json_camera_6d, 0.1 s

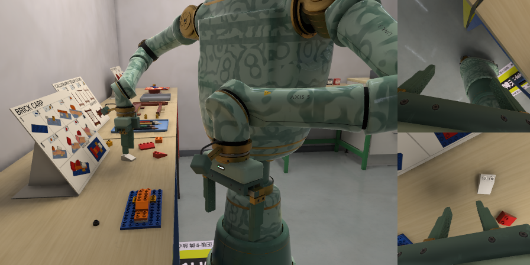R -256 55 1102, 2 97 26, 11 -26 96, 49. L 59 159 564, 2 96 26, -59 -20 78, 110. Base. Camera 410, -2 -96 -26
{"right": {"position": [-0.256, 0.055, 1.102], "rotation": [-0.994, -0.015, 0.112, 0.112, -0.261, 0.959], "gripper": 0.049}, "left": {"position": [0.059, 0.159, 0.564], "rotation": [-0.804, 0.169, -0.570, -0.594, -0.204, 0.778], "gripper": 0.110}, "base": [0.000, 0.000, 0.000]}

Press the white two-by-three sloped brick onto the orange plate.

{"right": {"position": [-0.269, 0.048, 1.145], "rotation": [-0.948, -0.068, 0.310, 0.317, -0.253, 0.914], "gripper": 0.049}, "left": {"position": [0.059, 0.159, 0.564], "rotation": [-0.804, 0.169, -0.570, -0.594, -0.204, 0.778], "gripper": 0.110}, "base": [0.000, 0.000, 0.000]}
